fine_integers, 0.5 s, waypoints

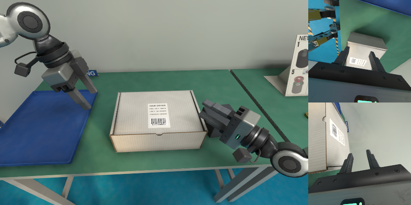R 404 -177 199, 76 65 0, -1 0 100, 40. L 450 163 228, -1 -26 -96, 100 -3 0, 60. Base. Head -4 44. Camera 122 -5 511, 72 -5 -69, -7 -100 0
40385,-17713,19891,7789,17041,17062,4019,45047,16288,22762,21090,20500,-2820,5998,0,0,0,-689,7671

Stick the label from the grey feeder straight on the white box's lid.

40404,-17757,19882,7796,17039,17058,4019,45119,17391,22973,21123,20557,-2799,5998,15,-8,0,-680,7682
